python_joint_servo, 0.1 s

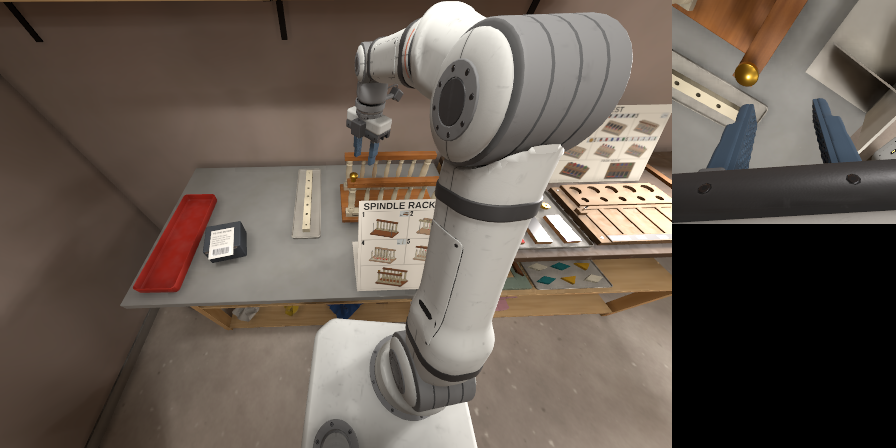R joints -14 15 93 0 72 58, 550 117 324, -1 -1 -100, -70 -72 1, 44. Torso joints 482. Base. Camera -1 156 706, 62 5 -79, 8 -100 0
arm.servo_j([-0.237, 0.268, 1.621, -0.004, 1.261, 1.010])
arm.gripper.move(0.044)
torso.move(0.482)
base.move(0.000, 0.000, 0.000)

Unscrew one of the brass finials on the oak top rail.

arm.servo_j([-0.273, 0.332, 1.587, 0.007, 1.222, 1.081])
